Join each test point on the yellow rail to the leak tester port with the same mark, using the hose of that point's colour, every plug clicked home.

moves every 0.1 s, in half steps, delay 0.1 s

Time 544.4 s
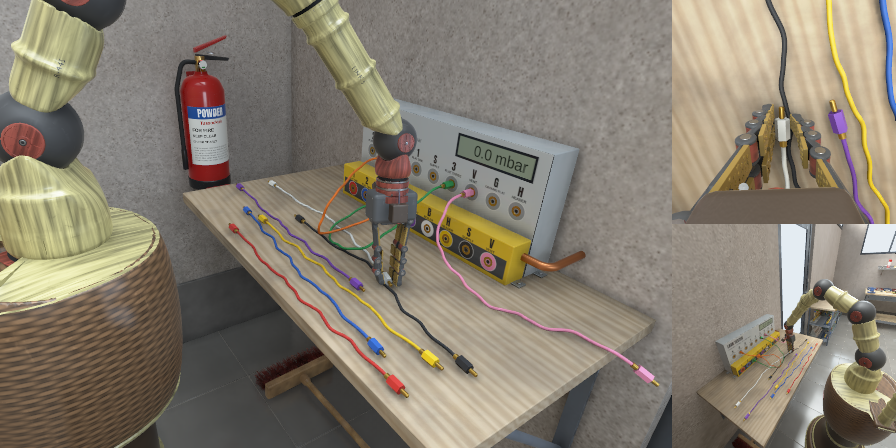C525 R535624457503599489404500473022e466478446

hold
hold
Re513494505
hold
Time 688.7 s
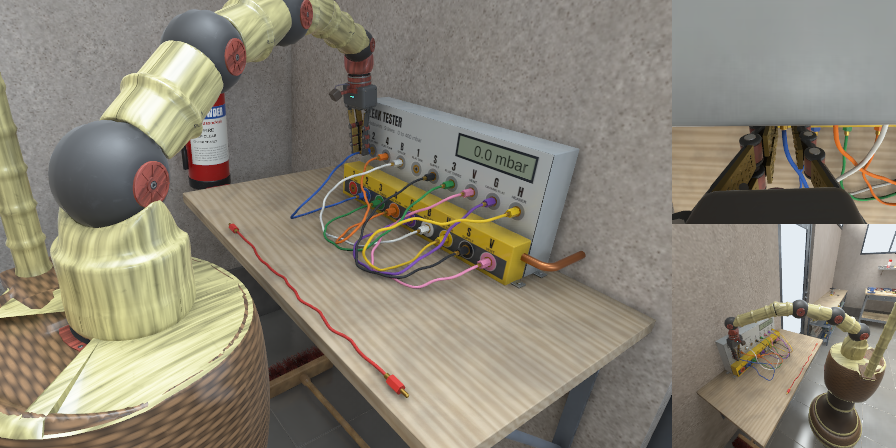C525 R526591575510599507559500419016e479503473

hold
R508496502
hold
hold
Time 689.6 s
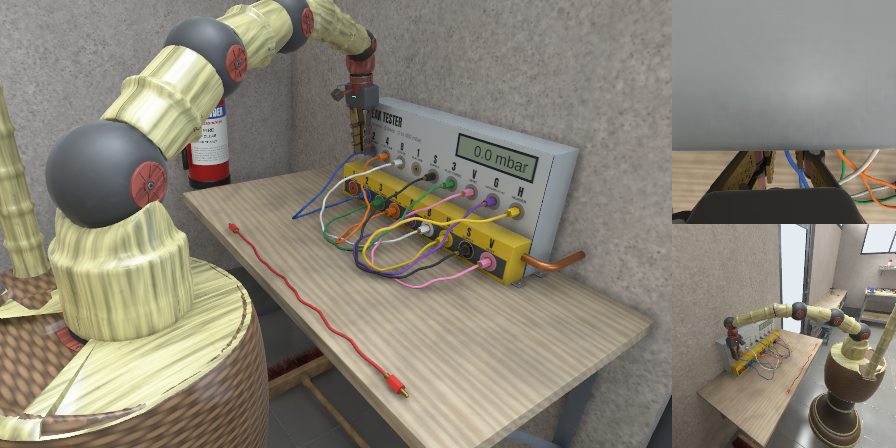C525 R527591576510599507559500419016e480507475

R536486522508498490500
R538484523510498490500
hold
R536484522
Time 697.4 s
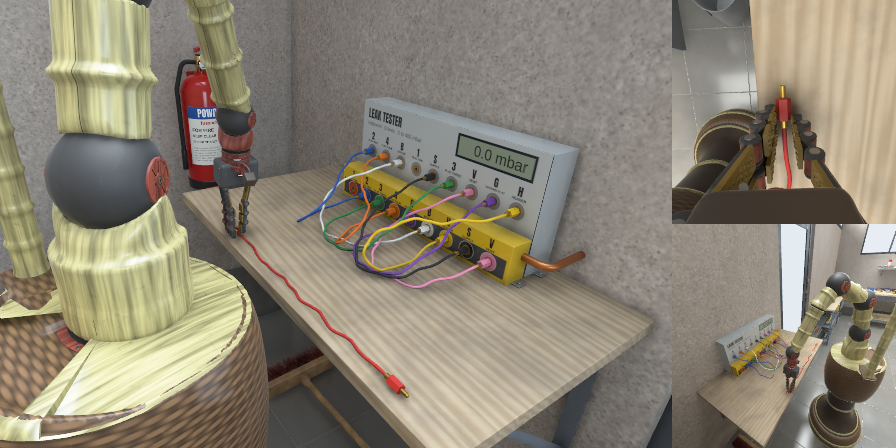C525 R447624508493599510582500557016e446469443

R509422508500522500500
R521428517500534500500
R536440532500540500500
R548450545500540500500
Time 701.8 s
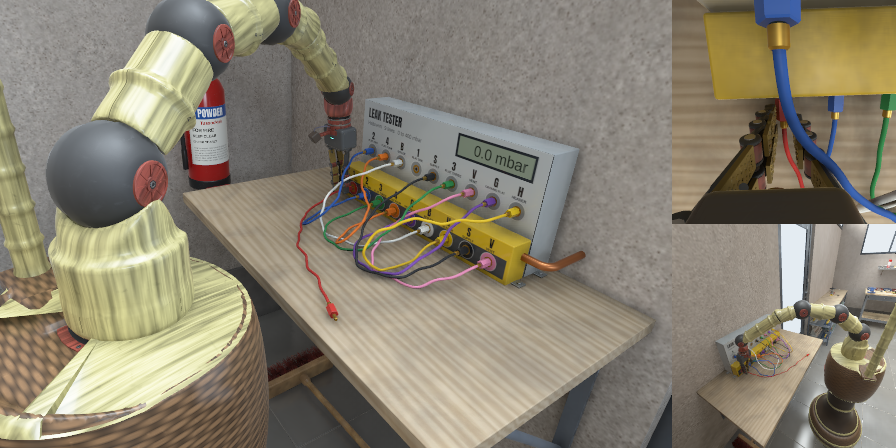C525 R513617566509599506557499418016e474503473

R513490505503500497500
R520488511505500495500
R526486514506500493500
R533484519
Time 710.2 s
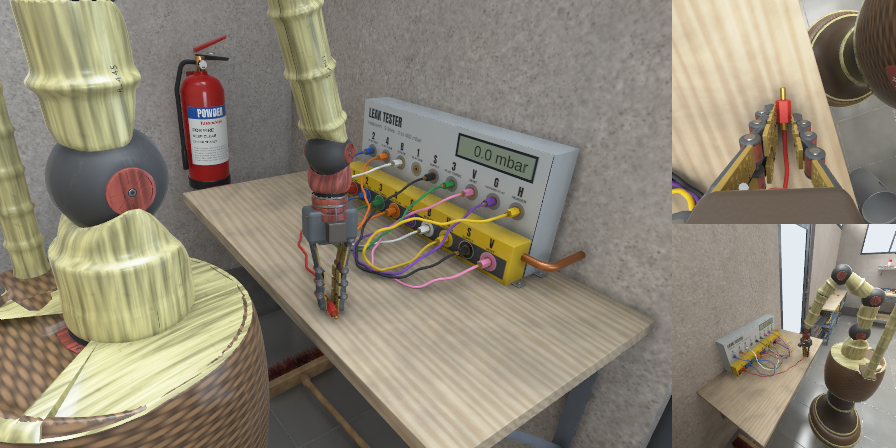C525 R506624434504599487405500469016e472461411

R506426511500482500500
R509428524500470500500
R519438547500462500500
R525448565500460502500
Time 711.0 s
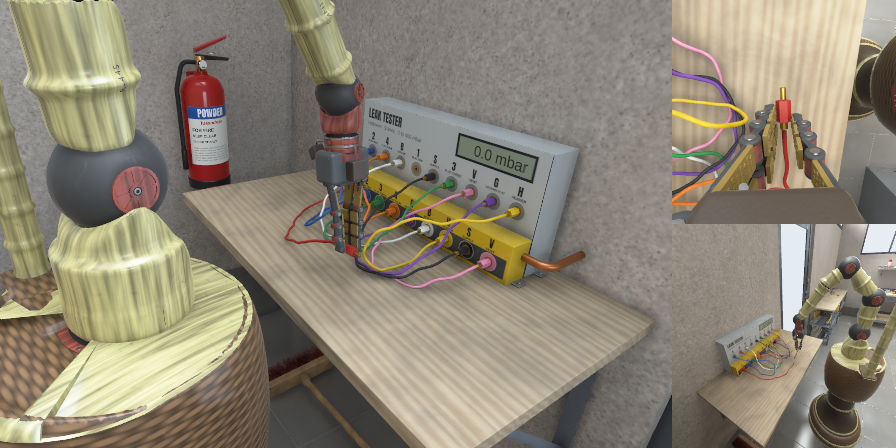C525 R513601454509599489427500432016e464453408

R529458574502462500500
R531458574502462498500
R531458574502462500500
R531458574502462500500
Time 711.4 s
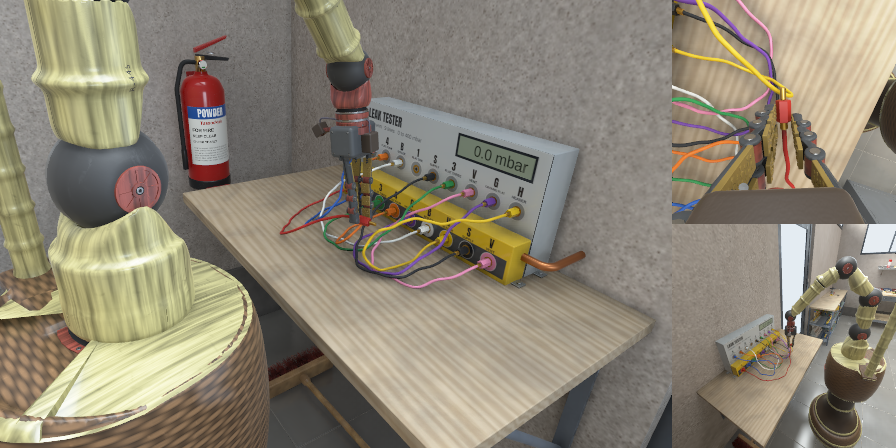C525 R519593469512599493448500415016e465453413

R531458574500460500500
R531458574500460500500
R531460576502462500500
R531466576502462498500
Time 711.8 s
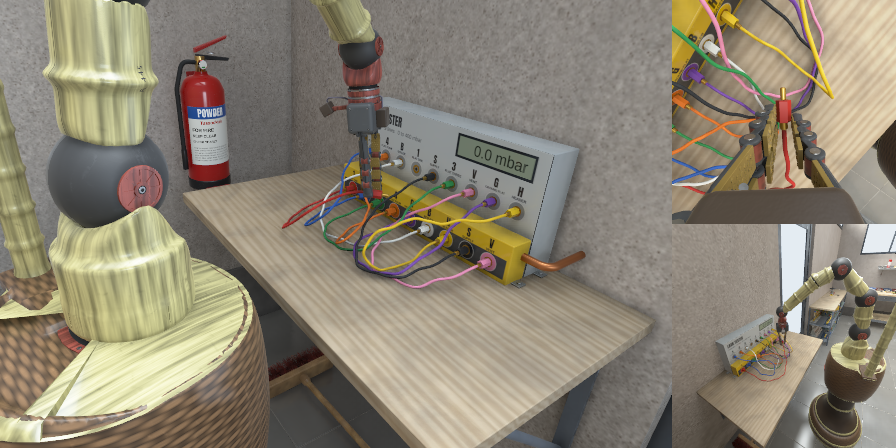C525 R526585486513599495474499404016e468454419

R531474574502462498500
R533478577502462500500
R534484579502462500500
R534488581502462500500
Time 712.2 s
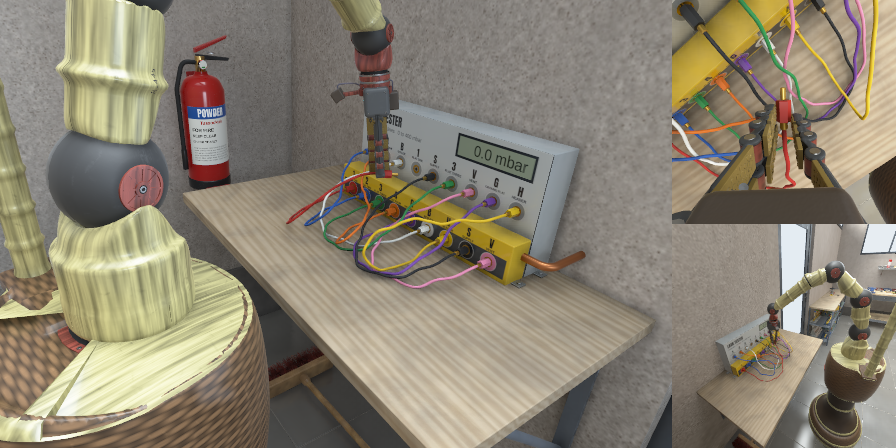C525 R532580502513599499501499400016e472457426

R534496579502462498500
R534498581502462498500
R534502579502462498500
R535506577502462500500
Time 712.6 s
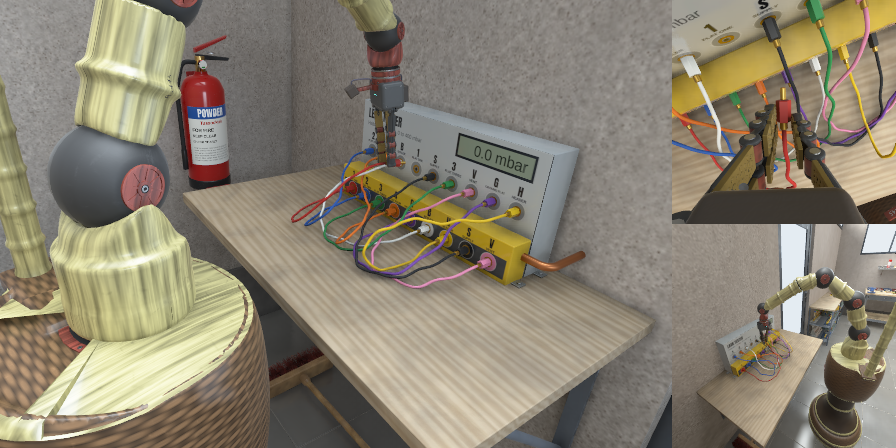C525 R539579520513599503528499404016e477464437

R537522563502462500500
R538538549502464498500
R534546532502472498500
R525542518502482498500
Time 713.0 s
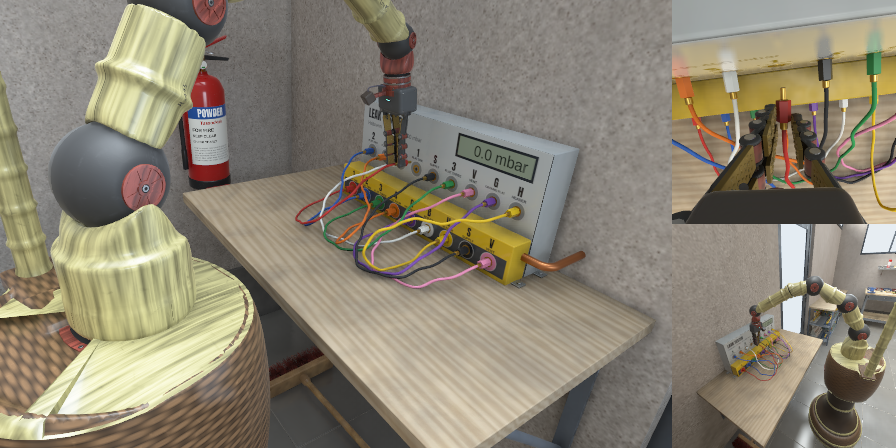C525 R547586533512599506552499415016e484475447

R513524505
R505506497502496500500
hold
R499496496500500500500
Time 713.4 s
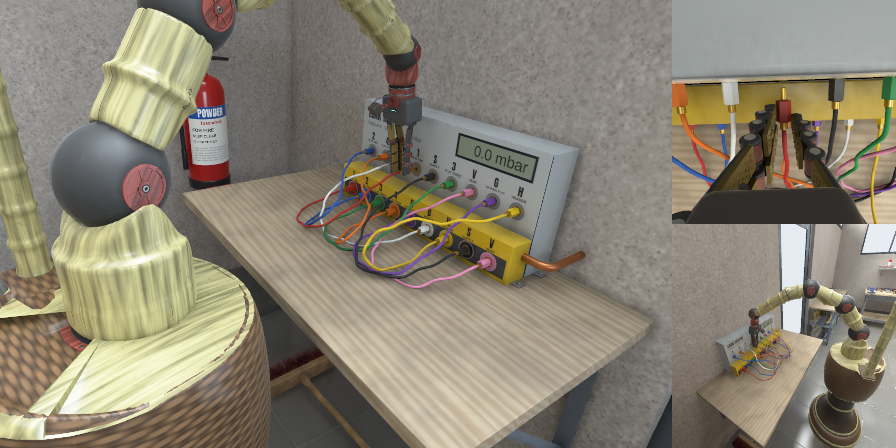C525 R549590535511599508557500418016e487479449

hold
hold
hold
R504496499500498500500
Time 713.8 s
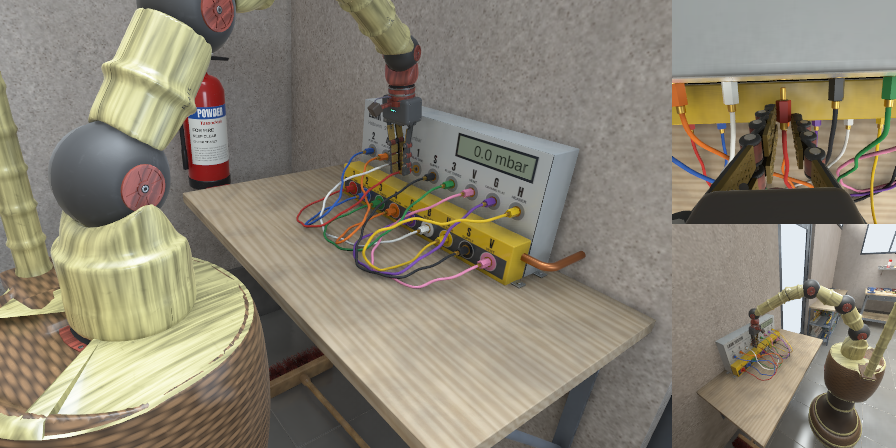C525 R549591535511599508557500418016e487479449

R510496502
R513496505500498502500
R515496507
R515496505
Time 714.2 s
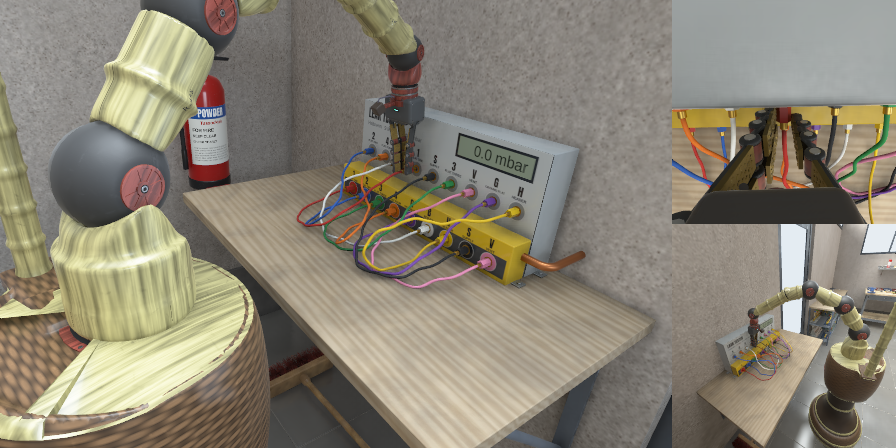C525 R551590536510599507558500419016e488481450

R515494507502500498500
R513494507503500497500
hold
hold
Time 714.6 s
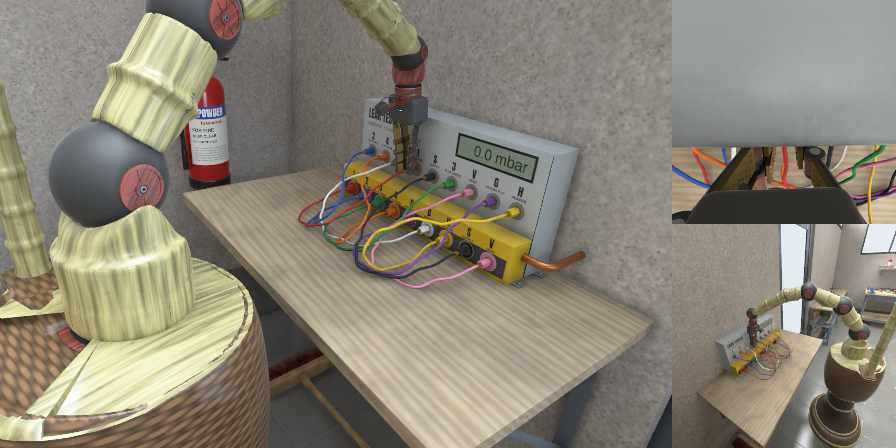C525 R553591537511599507558500419016e490483452

R513492505503498497500
R520490511
R526488514505500495500
R533486519508500491500
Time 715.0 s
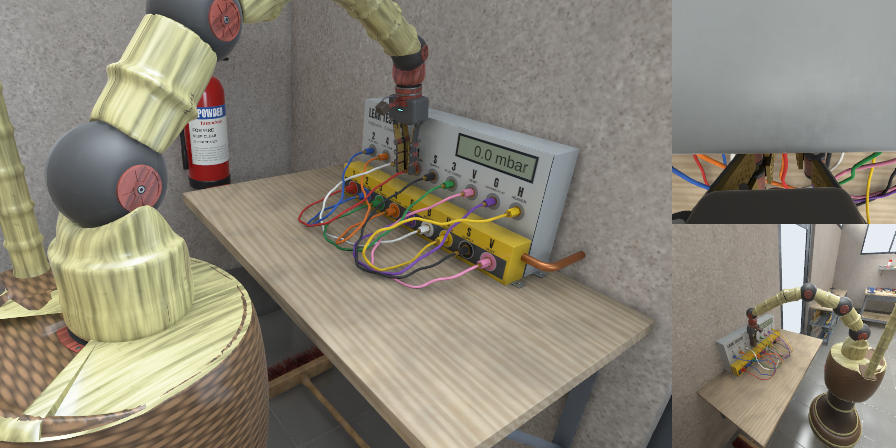C525 R553591537510599506559499419016e490484452

R534484522508498490500
R538480523508498490500
R538480525
R536482522
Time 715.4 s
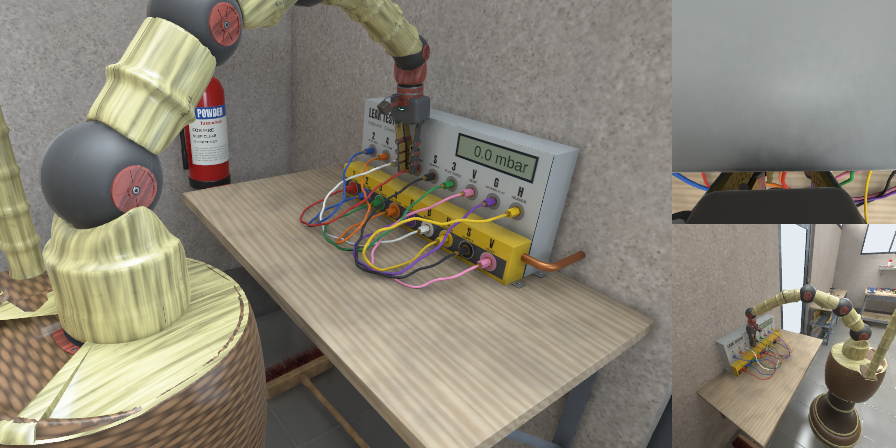C525 R555590538511599506560499420017e492487454

R520488511510502494500
R510492502507502495500
R499496496505502497500
R492498490502504498500
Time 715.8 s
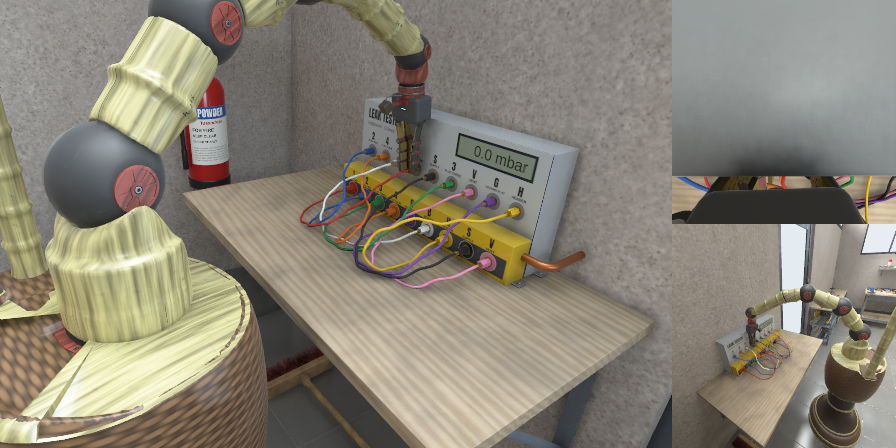C525 R555590539510599507560500420015e492486453

R490500490
R492498488500502500500
Re506502511
hold
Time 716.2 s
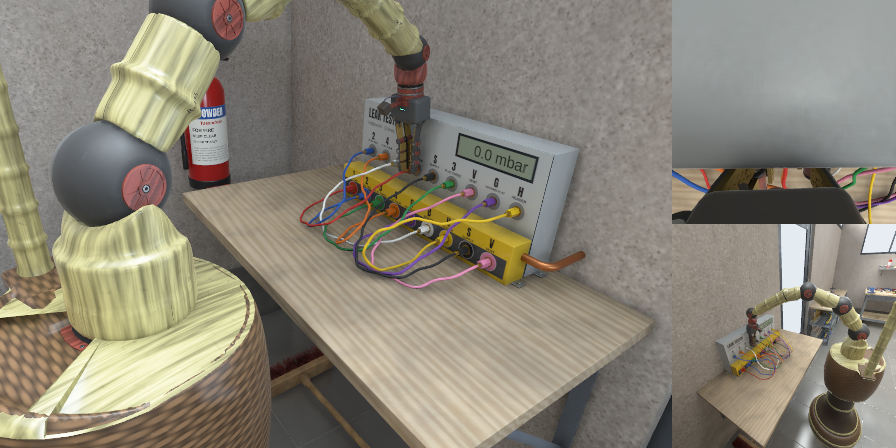C525 R555590539512599509559500419015e490483452

hold
R492498490498500502512
hold
hold
hold
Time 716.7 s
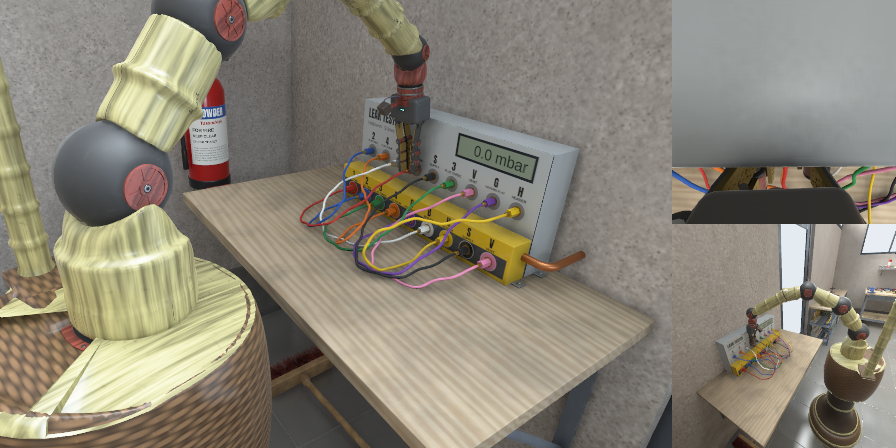C525 R555590539512599509559500419015e490482451

hold
hold
R502496498
R499476496
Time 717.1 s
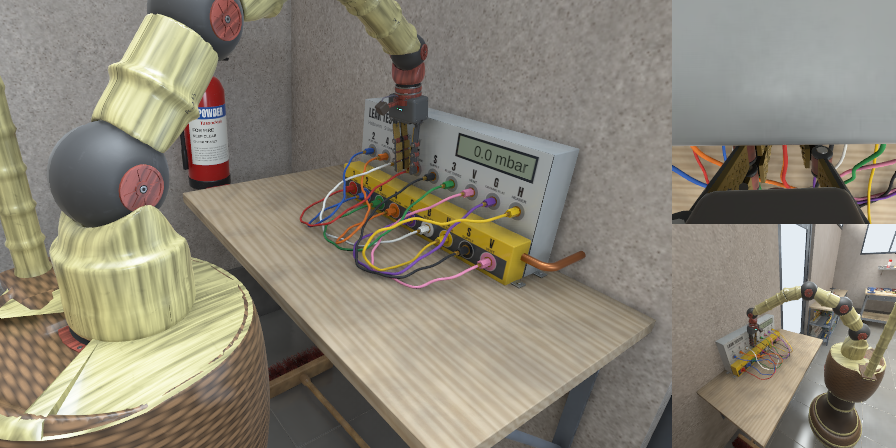C525 R553590538511599508559500419027e490482452

R490450490
R478422481503502495500
R463410472506502491540
R452406465509500488540
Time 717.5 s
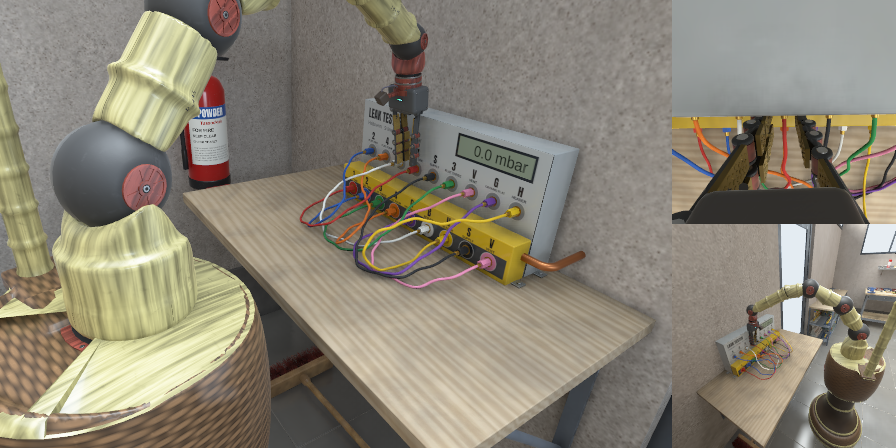C525 R552582536512599508558500419027e487477448

R449410462509500488540
R449414462509502488540
R448416464509502488540
R448416464509502488540
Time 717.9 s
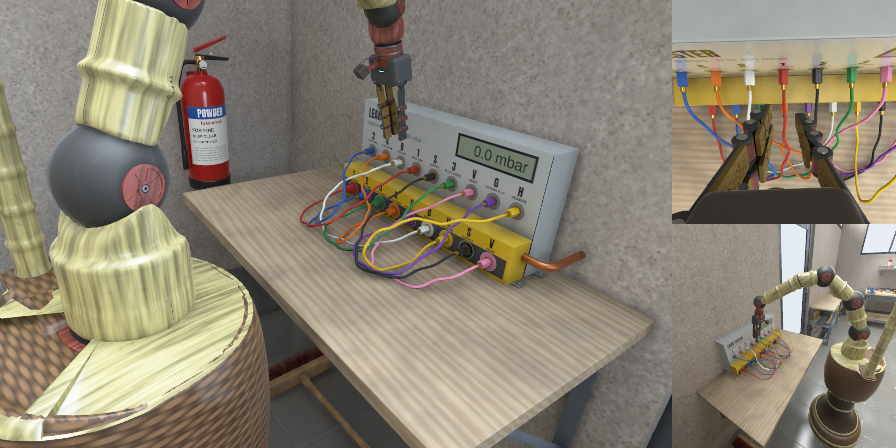C525 R541564529522596515558500418029e474460435

R447416462509502488540
R447414460509502488540
R449416460509500488540
R458430468506500489540
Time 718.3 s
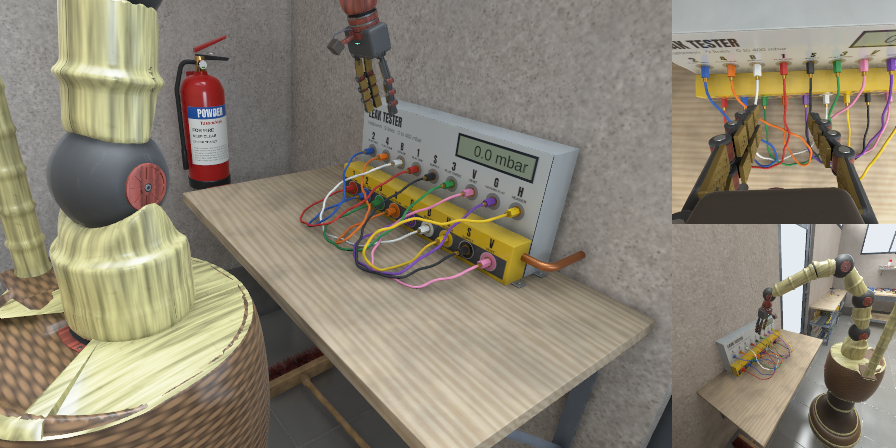C525 R530547522531593522557500418062e461449420

R470450477504502493540
R484474488501502496540
R497490495500500500540
R500498498500500500534
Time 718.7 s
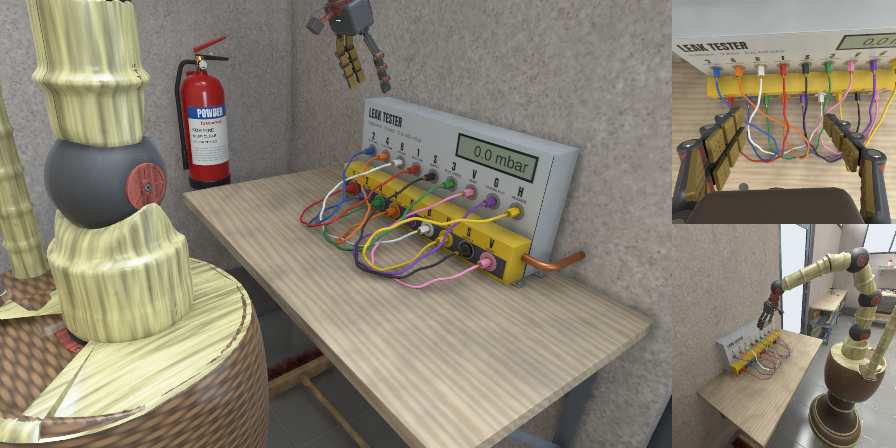C525 R523537517537589525556500417098e454444410

R501496496
R499496494500500500500
hold
hold
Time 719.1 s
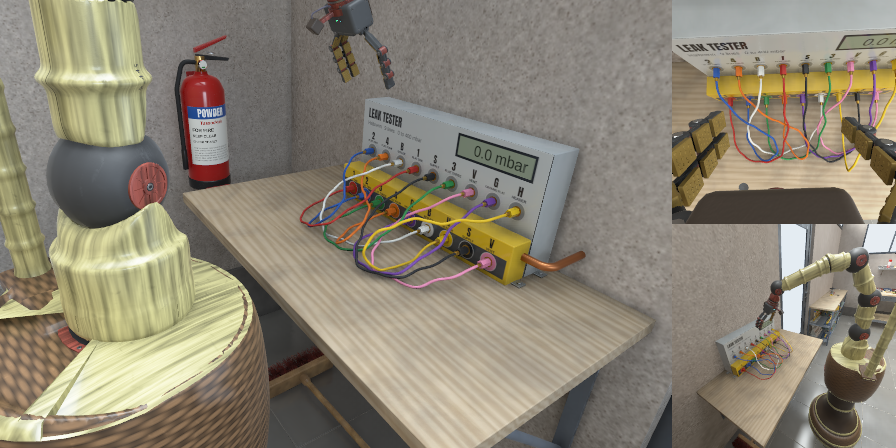C525 R524537517537589525556500417132e454444410

R500496498
hold
hold
hold
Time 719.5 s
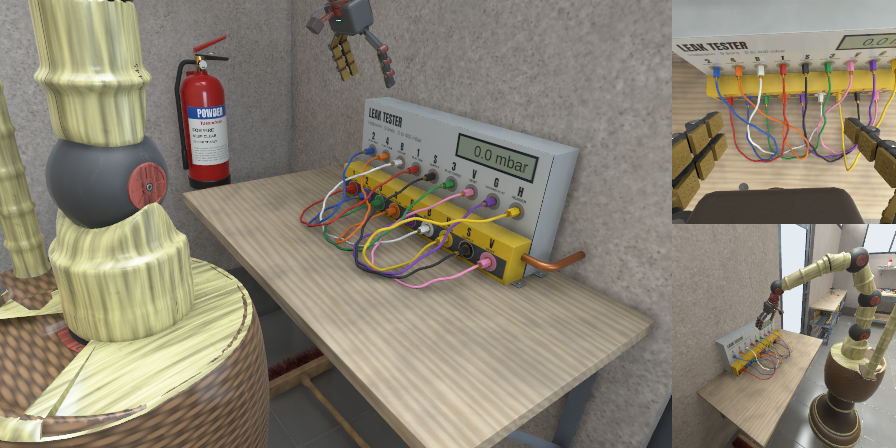C525 R524537517537590525556500417132e454444410

hold
hold
hold
hold
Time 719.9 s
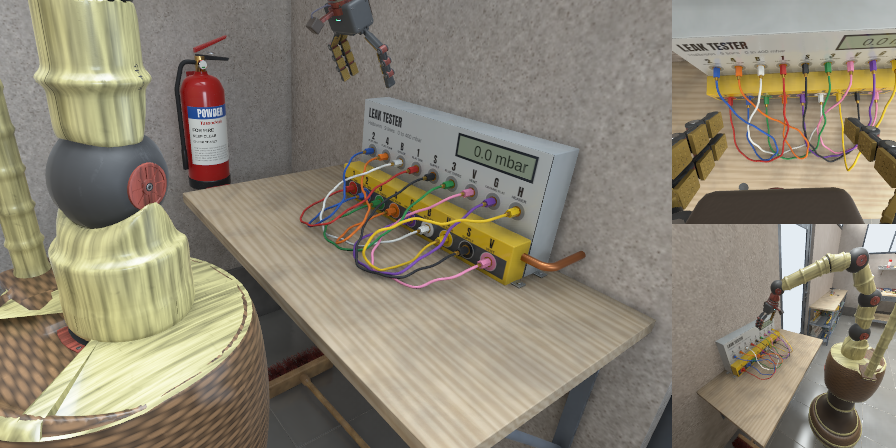C525 R524537517537590525556500417132e454444410

hold
hold
hold
hold
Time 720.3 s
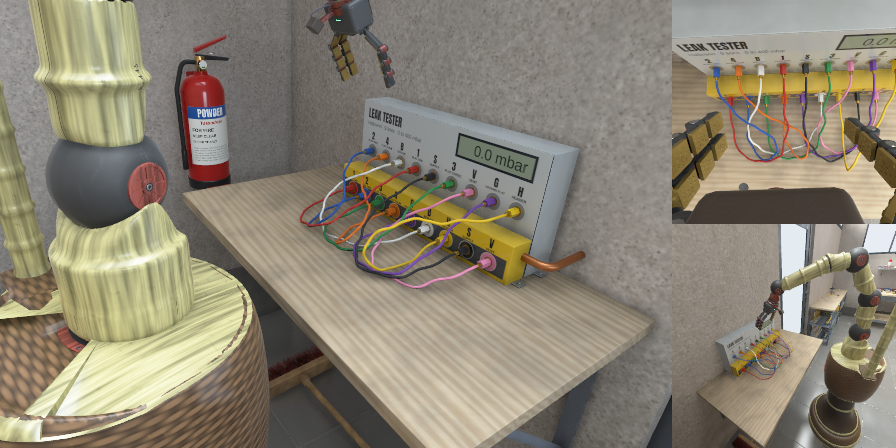C525 R524537517537590525556500417132e454444410

done
